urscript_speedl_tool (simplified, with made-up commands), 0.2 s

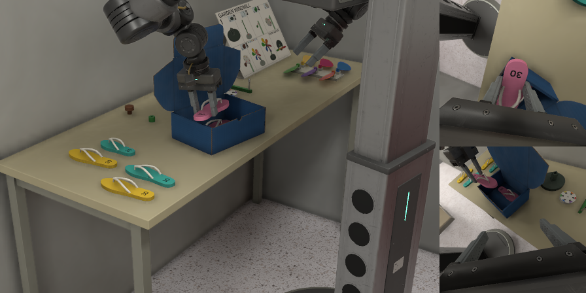R 255 583 1900, -67 72 -15, -22 0 98, 110. L -36 677 1693, 17 98 8, -90 12 41, 43. Base. Camera 802, 0 42 91, 100 -1 0

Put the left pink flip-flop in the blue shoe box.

right: speedl(in_tool([0.000, 0.000, 0.000, 0.00, 0.00, 0.00]), a=5)
right: rq_move(0)
left: speedl(in_tool([-0.175, 0.002, 0.019, 0.28, 0.06, 0.90]), a=5)
left: rq_move(176)
set_base([0.000, 0.000, 0.00])
